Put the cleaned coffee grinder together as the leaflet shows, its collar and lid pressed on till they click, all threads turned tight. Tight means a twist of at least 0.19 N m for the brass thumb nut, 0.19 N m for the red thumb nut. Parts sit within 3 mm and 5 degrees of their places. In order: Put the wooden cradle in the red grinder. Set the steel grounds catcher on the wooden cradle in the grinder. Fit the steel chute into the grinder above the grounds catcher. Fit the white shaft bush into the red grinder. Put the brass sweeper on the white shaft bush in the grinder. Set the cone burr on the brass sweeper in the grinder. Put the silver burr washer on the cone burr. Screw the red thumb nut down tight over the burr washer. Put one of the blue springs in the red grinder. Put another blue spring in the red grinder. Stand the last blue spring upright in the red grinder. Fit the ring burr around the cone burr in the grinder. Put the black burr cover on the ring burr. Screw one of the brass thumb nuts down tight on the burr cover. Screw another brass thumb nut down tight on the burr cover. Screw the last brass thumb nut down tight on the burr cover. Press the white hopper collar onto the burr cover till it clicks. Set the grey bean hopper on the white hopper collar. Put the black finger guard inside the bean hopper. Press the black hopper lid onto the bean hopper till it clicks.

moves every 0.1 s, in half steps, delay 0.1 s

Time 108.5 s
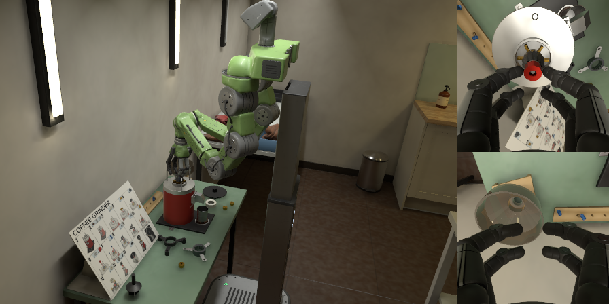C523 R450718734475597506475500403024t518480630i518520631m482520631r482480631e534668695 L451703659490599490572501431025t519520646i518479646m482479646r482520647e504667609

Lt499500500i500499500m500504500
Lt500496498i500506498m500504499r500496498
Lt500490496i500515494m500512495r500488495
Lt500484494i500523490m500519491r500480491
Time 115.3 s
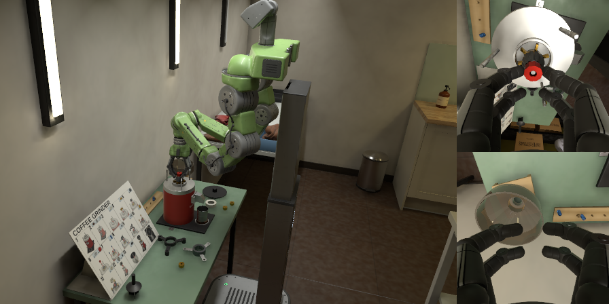C523 R450718734475597506475500403024t518480630i518520631m482520631r482480631e534668695 L454704658499599486600500493022t519519647i518481647m482484647r482516647e503663610

Lt500485493i500521490m500518491r500482491
Lt500484494i500523490m500517492r500483492
Lt499483493i500523490m500512494r500488494
Lm500511495r500489495
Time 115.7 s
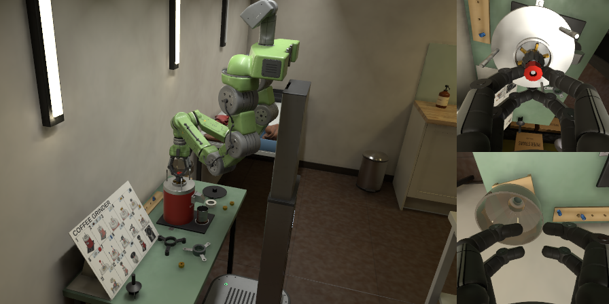C523 R449718734475597506475500403024t518480630i518520631m482520631r482480631e533668695 L454704657499599486600500493019t519517646i518483646m482494642r482506642e503662610

hold
hold
hold
hold
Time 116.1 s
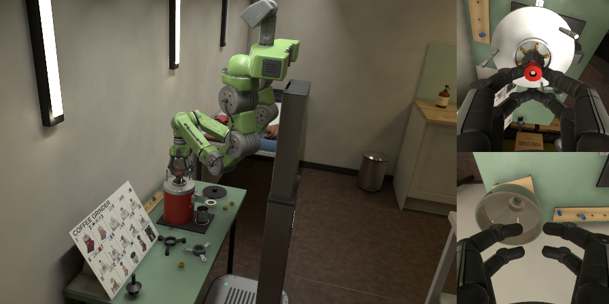C523 R450718734475597506475500403024t518480630i518520631m482520631r482480631e534668695 L454704658499599486600500493018t518517646i518483646m482494642r482506642e503662610

L502496498
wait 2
L494496499500550500500
L488496501500600500500
L487496505502622502500
L489496507502624502500
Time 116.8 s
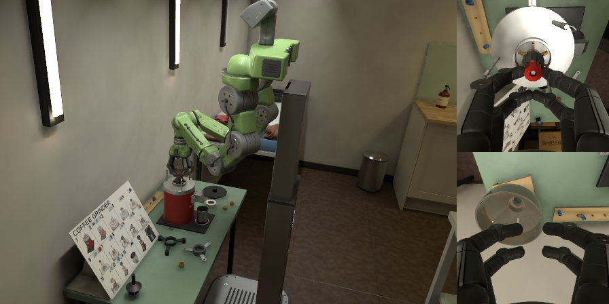C523 R450718734475597506475500403024t518480630i518520631m482520631r482480631e534668695 L452704658495599487592499460018t518517646i518483646m482494642r482506642e504663610

L492496510502624500500
L495496513500624500500
L499496513502624500500
L501496514502624500500
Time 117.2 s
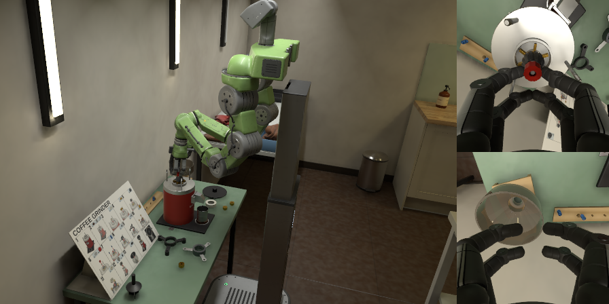C523 R449718734475597506475500403024t518480630i518520631m482520631r482480631e534668695 L450704661487599496527500404018t518517646i518482646m482494642r482506642e506663607

L505496513502624500500
L509496512500624502500t501485494i499524490
L512496509500624502500i499524490
L516496507500624500500i499524489
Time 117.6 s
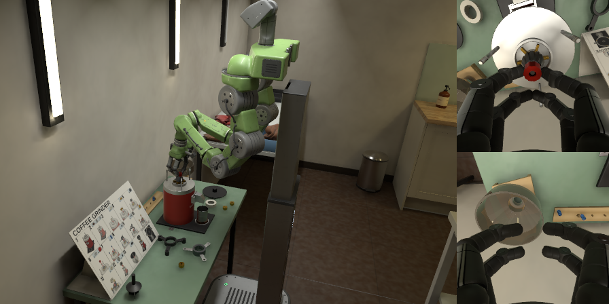C523 R450718734475597506475500403024t518480630i518520631m482520631r482480631e534668695 L450704664489599508441500419018t518516646i518482646m482494642r482506642e508662604

L519498504500624500500i499524489
L518498500500624500500i499524489
L519498496500624498500i499524489
L519498492500624498500i499524489
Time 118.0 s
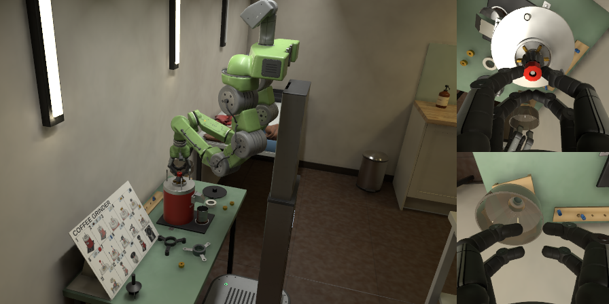C523 R449719734475597506475500403024t518480630i518520631m482520631r482480631e534668695 L454704666499599514400500495018t519516646i518482646m482494642r482506642e507660604

L516498488500624500500i499524489
L515498486500624500500i499523489
L512498483500624500500i499524489
L508498480500624500500i499523489
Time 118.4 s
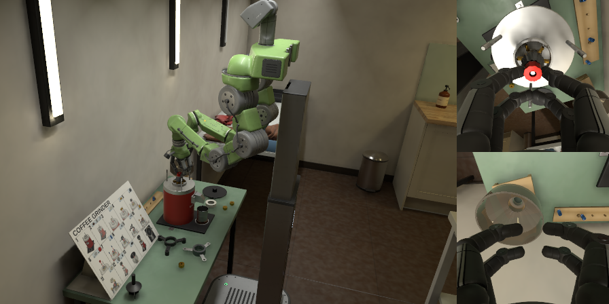C523 R450718734475597506475500403024t518480630i518520631m482520631r482480631e534668695 L457704665510599509434500575018t519517646i518482646m482494642r482506642e505655606

L503498479500624502500i499523490
L501498479500624502500i499523490
L497496480498626502500i499523490
L494498481498626500500i499523490
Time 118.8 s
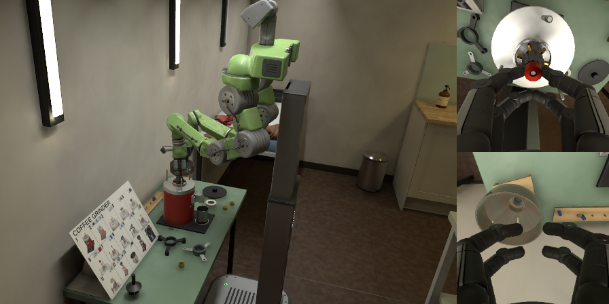C523 R450718734475597506475500403024t518480630i518520631m482520631r482480631e534668695 L458704661514599498517500599018t519517646i518483646m482494642r482506642e504648607

L490498484500624500500i499523490e499484506
Re500504500 L489498486500616500500t500488495i499517493m500508496r500492496e502492502
L492498492500578502500t500496498i500506498m500503499r500497499e504496499
L497498495500536502500t500501500i500499500m500499500r500501500e502498500
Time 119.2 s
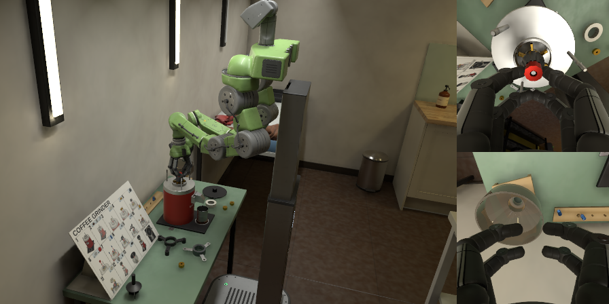C523 R450719734475597506475500403024t518480630i518520631m482520631r482480631e533669695 L456704658507599488587500550018t519517647i518483646m482494642r482506642e504644609

L502498498500506500500i500498500m500499500r500501500
L504498499500488500500t500501500i500498500m500498500r500502500
L507498503500448500500t500501500i500498500m500498500r500502500
L512498506500410500500t500502500i500498500m500498500r500502500
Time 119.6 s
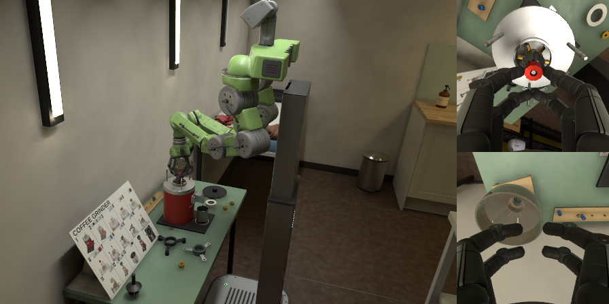C523 R450718734475597506475500403024t518480630i518520631m482520631r482480631e533669695 L456704658505599487592500539023t519520647i518481647m482492643r482508643e504644609

L512498508500390500500i500499500
L510498510500386500500m500494501r500506501
L509500512500384500500t500499500m500492503r500508503
L505500513500386500500
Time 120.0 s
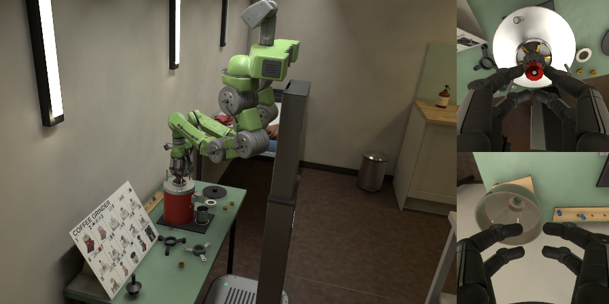C523 R449718734475597506475500403024t518480630i518520631m482520631r482480631e533669695 L458703660512599494544500590026t519522647i518479647m482490643r482510643e503648608

L501500514500386500500t499499500m500494502r500506502
L499498515500386500500m500496501r500504501
L496498511500384500500
L492498510500386500500m500498501r500502501
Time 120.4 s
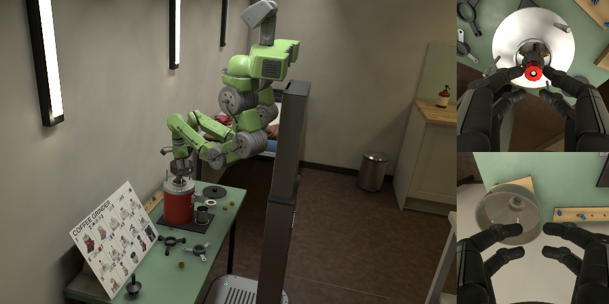C523 R450718734475597506475500403024t518480630i518520631m482520631r482480631e533669695 L458704663513599505464500593025t518521647i518479647m482482645r482518645e504655607

L490500509500386498500m500498501r500502501
L489500507500386500500
L488500503500384500500
L486498501500386500500
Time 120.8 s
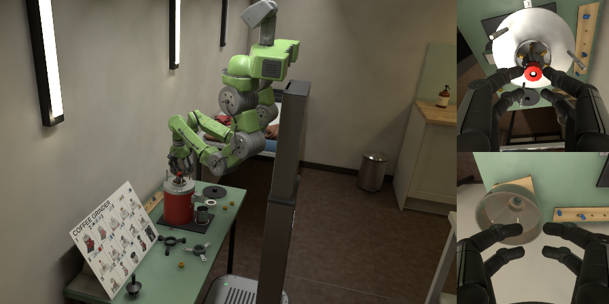C523 R450718734475597506475500403024t518480630i518520631m482520631r482480631e533669695 L456704666505599512407500537025t518521647i518479647m482480646r482520646e505661606

L487498497500386500500
L488498494500386500500
L490500490500386500500
L490500490500386500500
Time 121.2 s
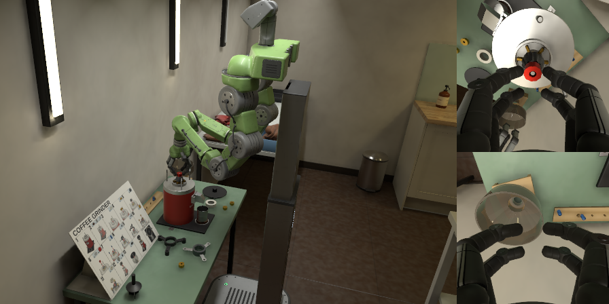C523 R450718734475597506475500403024t518480630i518520631m482520631r482480631e533669695 L452703666494599512410500457025t518521647i518479647m482479647r482521647e507665605

L493500487500384500500
L494498485500384500500
L496498484500386500500
L500500484500386500500
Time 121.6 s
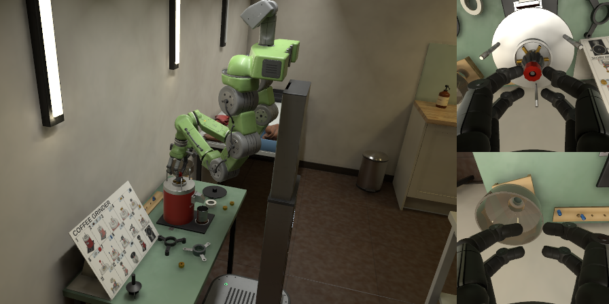C523 R450718734475597506475500403024t518480630i518520631m482520631r482480631e533669695 L450703663487599504471500404025t518521647i518479647m482479647r482521647e507667606

L505500485500386498500
L507500484500392498500
L506498488500428500500
L503498495500468500500t500496500i500503500m500503500r500497500
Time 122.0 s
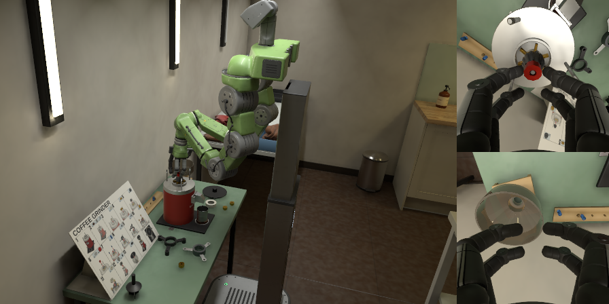C523 R450718734475597506475500403024t518480630i518520631m482520631r482480631e533669695 L450704660488599493549500413026t518521647i518479647m482479647r482521647e505667608

L502498498500490500500t500494500i500505500m500505500r500495500
Li500505500
Lt500497499i500504499m500504499r500496499
Lt500491496i500513495m500511496r500489496
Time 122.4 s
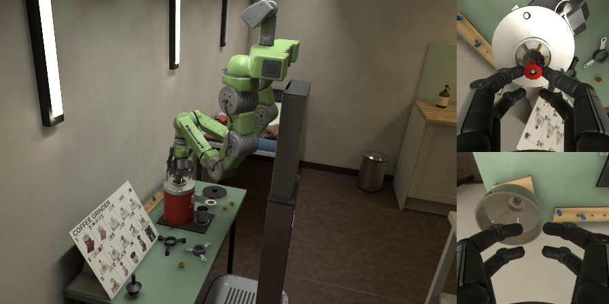C523 R450718734475597506475500403024t518480630i518520631m482520631r482480631e533669695 L450703659489599492562500422020t518518647i518481647m482483647r482517647e504667609

L502500500t500486493i500521491m500518492r500482492
Li500520491m500515493r500485493
Lt500484494i500522491m500511495r500489495
hold
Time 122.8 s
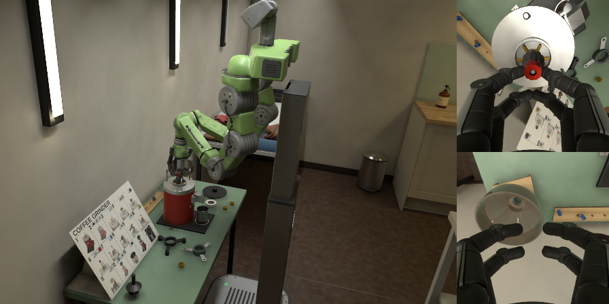C523 R449718734475597506475500403024t518480630i518520631m482520631r482480631e533669695 L450704659489599492562500421017t518516646i518483646m482494642r482506642e504667609

Lt500483493i500523490m500511495r500489495
Li500522491m500510496r500490496
Lt500486494i500520492m500507497r500493497
Lt500487495i500518493m500505498r500495498
L502500500t500489495i500516494m500504498r500496498
Lt500489496i500515495m500503499r500497499
Lt500490496i500514495m500502499r500498499
Lt500489496i500515495m500503499r500497499
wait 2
Lt500495498i500507497m500502499r500498499
Lt500500499i500501500m500500499r500500499
Lt500501500i500499500m500499500r500501500
Lt500501500i500498500m500498500r500502500
Lt500502500i500498500m500498500r500502500
Lt500503500i500497500m500497500r500503500
Lt500503500m500497501r500503501
Lt500501500i500499500m500493502r500507502
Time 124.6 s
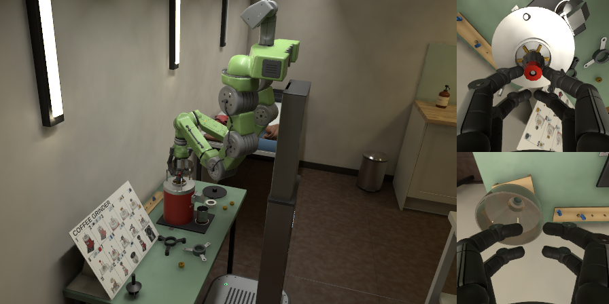C523 R450718734475597506475500403024t518480630i518520631m482520631r482480631e533669695 L451704659489599492562500421025t518521647i518479647m482490643r482510643e504667609

Lm500492503r500508503
Li500501500m500492502r500508502
L502500500500498500500m500494502r500506502
L503500497500494500500
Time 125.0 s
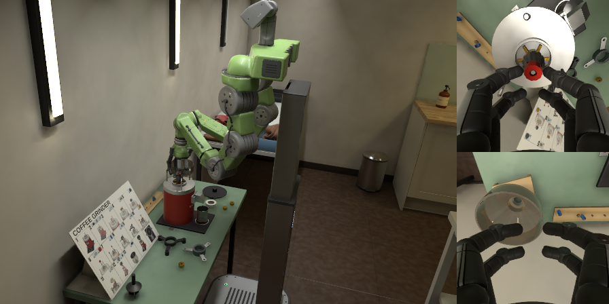C523 R450718734475597506475500403024t518480630i518520631m482520631r482480631e533669695 L451704659489599492562500422026t518521647i518479647m482482646r482518646e504667609

L505498495500474500500
L506498492500444500500m500499500r500501500
L507498494500438500500m500499500r500501500
L507500496500460500500
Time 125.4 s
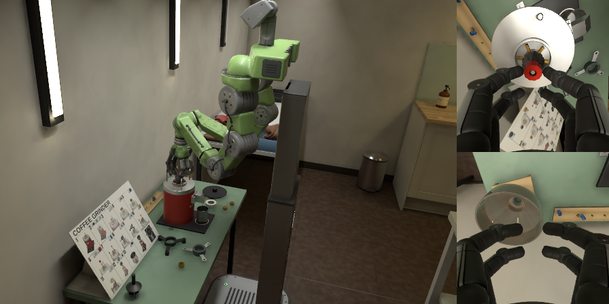C523 R450718734475597506475500403024t518480630i518520631m482520631r482480631e533669695 L451704658492599489580500440026t518521647i518479647m482480647r482520647e504667609

L503500497500482500500t500495500i500505500m500505500r500495500
Lm500505500r500495500
L502498498t500495500i500505500m500505500r500495500
Lt500495498i500508497m500506498r500494498
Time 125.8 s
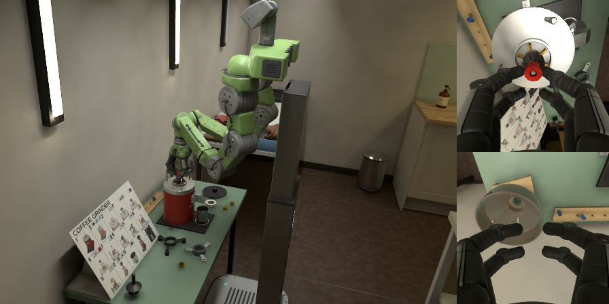C523 R450718734475597506475500403024t518480630i518520631m482520631r482480631e533669695 L452704658493599488587500451022t518519647i518481647m482483647r482517647e503667610

Lt500489495i500517493m500513494r500487494
Lt500484493i500524489m500519491r500481491
hold
Lt500483493i500525489m500511495r500489495
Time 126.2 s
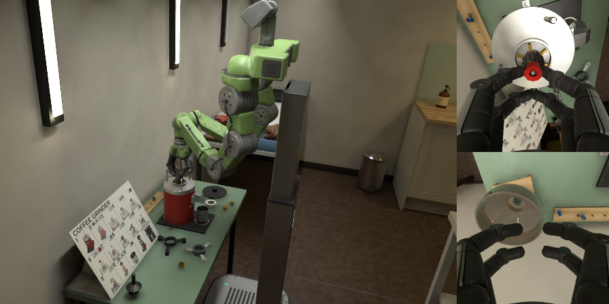C523 R449719734475597506475500403024t518480630i518520631m482520631r482480631e533669695 L452704658493599488587500451019t518517646i518482646m482494642r482506642e503667610

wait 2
L497498503500548500500t500481492i500527488m500513494r500487494e506488492
L491498506500596500500
L492498512502618502500
L495498513502620502500t500482492i500526488
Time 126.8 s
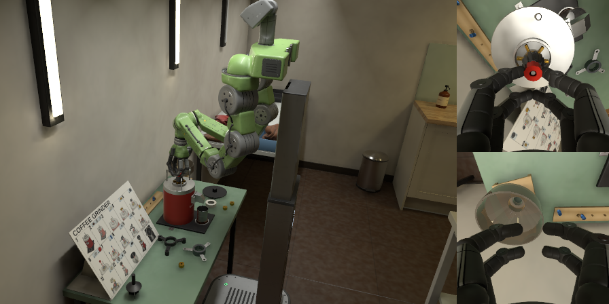C523 R449718734475597506475500403024t518480630i518520631m482520631r482480631e534668695 L451704659490599490567499426019t518517646i518482646m482495642r482506642e504665609

L499498515500620502500t500483493i500525489m500511494r500489494
L501498514500620500500
L505498513500620500500e508490488
L509498512502620500500t500484493i500523490m500510495r500490495e506486488
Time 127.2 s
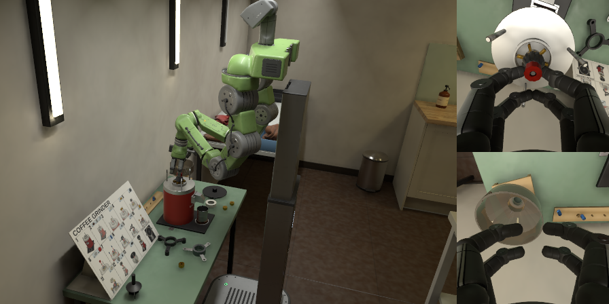C523 R449718734475597506475500403024t518480630i518520631m482520631r482480631e534668695 L450704663486599502487500401018t518517646i518483646m482495642r482506642e506665606

L511498512502620500500t500485494m500509496r500491496
L514498509502620500500t500481491i500527487m500514492r500486492
L516498507500618502500t500469483i500542473m500529480r500471480
L517498504500618502500t500462475i500550461m500537469r500463469
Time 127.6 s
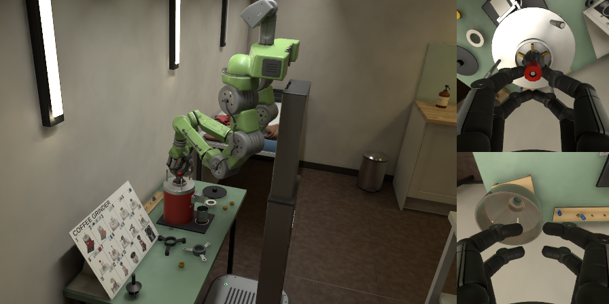C523 R450718734475597506475500403024t518480630i518520631m482520631r482480631e534668695 L452704666493599512416500446018t518517646i518483646m482494642r482506642e507663604

L518498500500620500500i500550461
L519498496502620500500t500462475i500551461m500537470r500463470
L519498492502620500500
L516498490500620500500
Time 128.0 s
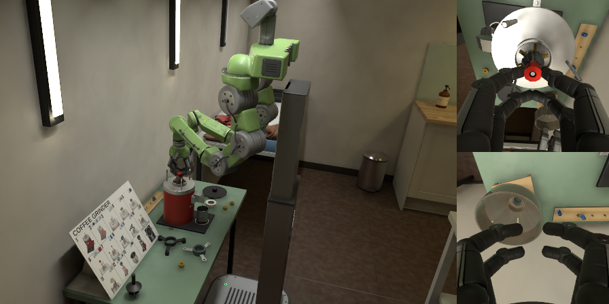C523 R449719734475597506475500403024t518480630i518520631m482520631r482480631e534668695 L455704666504599513404500528016t519515646i518484646m482495641r482505641e506660605

L513498487500620502500
L511498485500612502500
L508498490500572500500
L505498495500530500500
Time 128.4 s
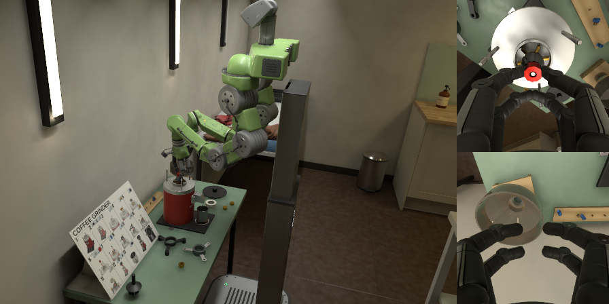C523 R450718734475597506475500403024t518480630i518520631m482520631r482480631e534668695 L458704664512599506456500590016t520515646i518484646m482496641r482505641e504654606

hold
hold
L503498495500512500500
L503498495500522500500
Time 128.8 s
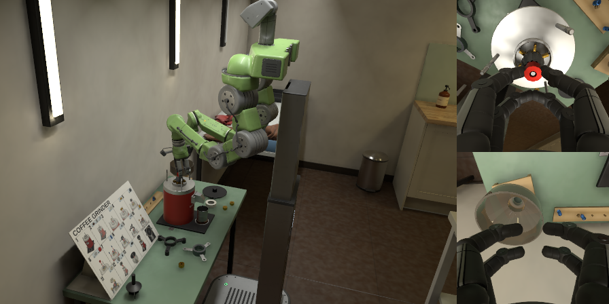C523 R449718734475597506475500403024t518480630i518520631m482520631r482480631e534668695 L458704663513599505468500595016t520515646i518484646m482496641r482505641e504653607

L505498493500528500500t497463476i501551461
L505498493500530500500i502551461
L503498493500530500500i502550461
L503498493500528502500i502550461
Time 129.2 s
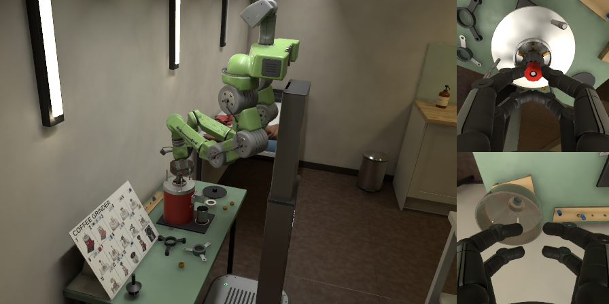C523 R449719734475597506475500403024t518480630i518520631m482520631r482480631e534668695 L458704663514599502485500599016t520516646i518484646m482496641r482505641e504652607

L503498495500518502500i502551461
Li502551461
Li502551461
Li502551461
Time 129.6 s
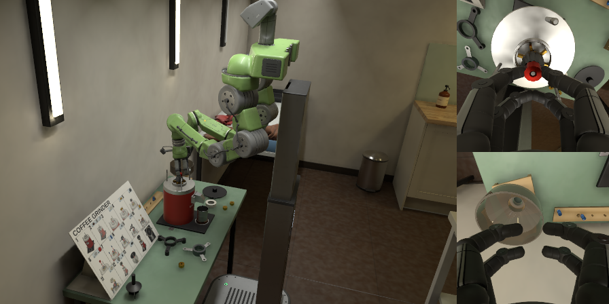C523 R449719734475597506475500403024t518480630i518520631m482520631r482480631e534668695 L458704662514599501496500600016t520516646i518484646m482495642r482505642e504651607

Lt499470483i502542473m500530479r500470479
Lt500489496i501516494m500511495r500489495
Lt500501500i500500501m500500501r500500501
Lt499501500i500499500m500499500r500501500
Lt499501499i500499499m500499499r500501499
Li500500499
L502496498t500500499i500499499m500499499r500501499
L502474498t500501500i500498500m500499500r500501500
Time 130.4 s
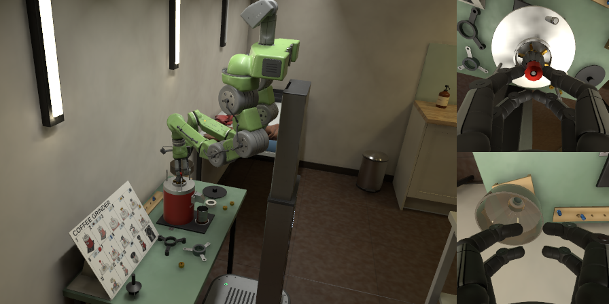C523 R450718734475597506475500403024t518480630i518520631m482520631r482480631e534668695 L458704662514599500497500600022t519519646i518481646m482493642r482507642e504651607

L500452498500498500500t500501500
L490448492500484500500i500499500m500498500r500502500
L478460486498464500500m500492502r500508502
L463478480498440502500t499500501m500490504r500510504
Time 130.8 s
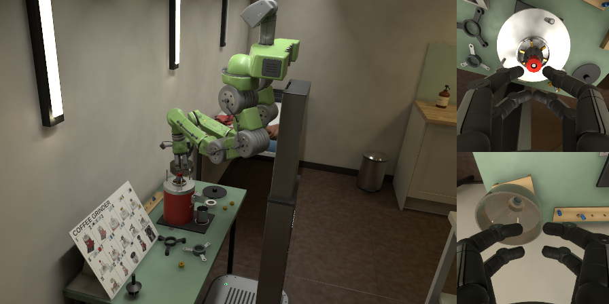C523 R450718734475597506475500403024t518480630i518520631m482520631r482480631e534668695 L458696662514599501493500600025t519520646i518480646m482492642r482508642e503648608

L450492477498422502500t499499501i500502500m500492504r500507504
L445502476498414502500t499498500i500504499m500500501r500500501
L446506478498412502500t500486495i500520493m500519493r500481493e484520500
Re498502500 L448510481497412503500t500499500i500500501m500500501r500500501e484520500
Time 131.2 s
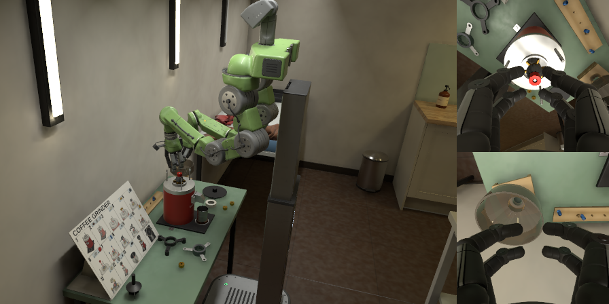C523 R450718734475597506475500403024t518480630i518520631m482520631r482480631e533668695 L448694658510599507445500584022t519520646i518481646m482483646r482517646e500650607

Re500498500 L453512482497410503500t500491497i500512496m500511496r500489496e482522502
L454514486498410502500t500506503i500491504m500490504r500510504
L455518490498412500500t500504502i500494502
L455518492498412500500r500510503
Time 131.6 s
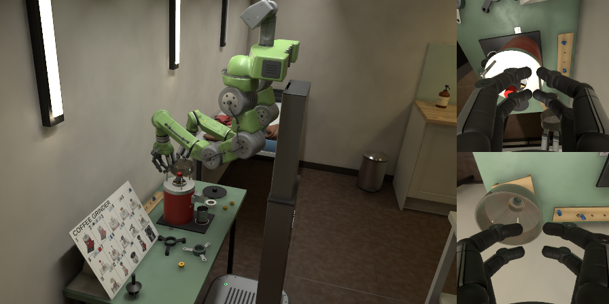C523 R450718734475597506475500403024t518480630i518520631m482520631r482480631e534668695 L437697654504599510406500534005t519512644i518491644m482492643r482508643e497655608

L457520493498410500500
L460522495498410500500
L460524495498412500500
L460526495498412500500
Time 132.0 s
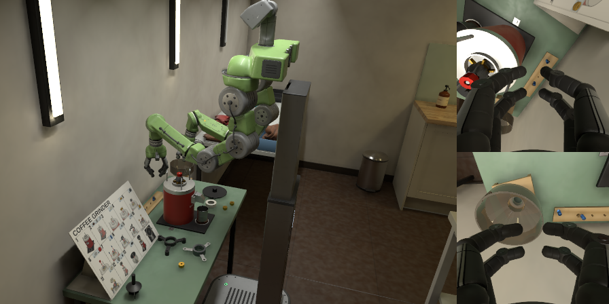C523 R449718734475597506475500403024t518480630i518520631m482520631r482480631e534668695 L427701653498600509404501471019t519518647i518483646m482483647r482517646e492659609

L462528494498410500500
L461534492498410500500
L461542492500410500500
L465554498500410502500
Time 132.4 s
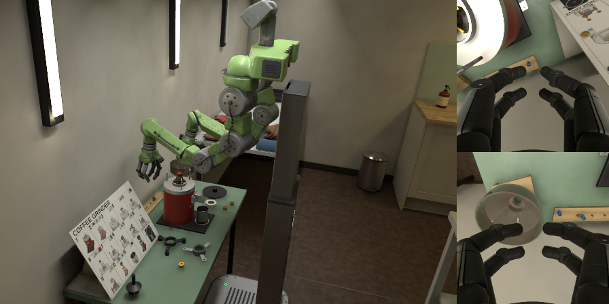C523 R450718734475597506475500403024t518480630i518520631m482520631r482480631e534668695 L418708652494600504441500419019t519518647i518483646m482483647r482518646e487661612

L468566503501412504500
L473584515500414508500
L477598524500416510500
L482610537498430517500
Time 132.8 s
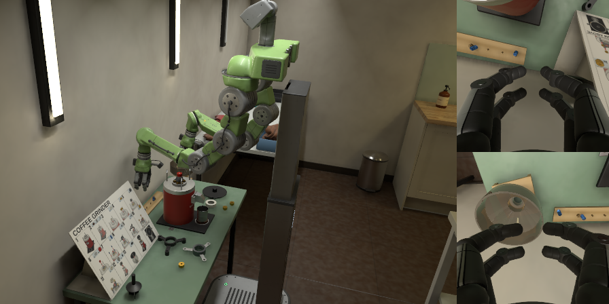C523 R449718734475597507475500403024t518480630i518520631m482520631r482480631e534668695 L411722653491600499500499400019t519518647i518483646m482483647r482518646e483664614

L488612544497446521500
L493600543497466521500
L496576536496482517500
L499542521498492511500
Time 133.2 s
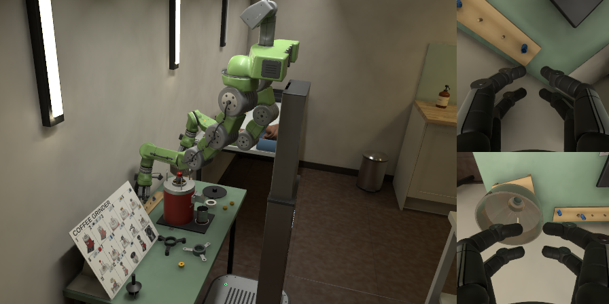C523 R449718734475597507475500403024t518480630i518520631m482520631r482480631e534668695 L407744661481598491540499409019t519518647i518483646m482483647r482518646e479662622

L502514508499498506500
hold
hold
hold
